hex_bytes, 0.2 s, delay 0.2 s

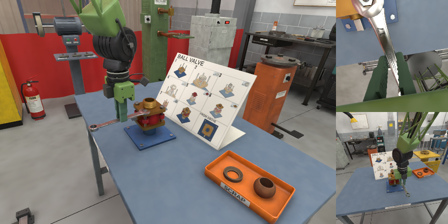R -136 338 552, 1 100 -2, 60 -2 -80, 18. Base. Camera 466, 2 48 88, 100 -5 0

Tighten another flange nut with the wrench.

80975E8007FE7F79CEFFF800800800
